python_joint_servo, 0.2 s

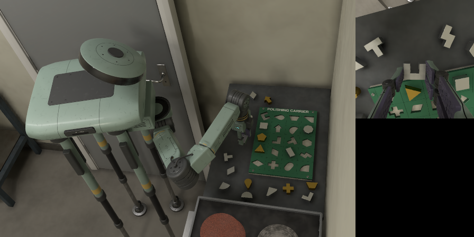R joints 77 105 -70 127 -66 96 -98, 572 -61 69, 0 0 -100, 48 88 0, 39. Torso joints 601. Base. Camera 557 -1157 1578, -14 63 -76, 98 -2 -19
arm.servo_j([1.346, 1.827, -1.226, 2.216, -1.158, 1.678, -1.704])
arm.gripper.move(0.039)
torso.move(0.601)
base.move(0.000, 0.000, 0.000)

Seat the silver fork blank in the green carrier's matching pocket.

arm.servo_j([1.295, 1.898, -1.255, 2.173, -1.124, 1.629, -1.402])
arm.gripper.move(0.033)
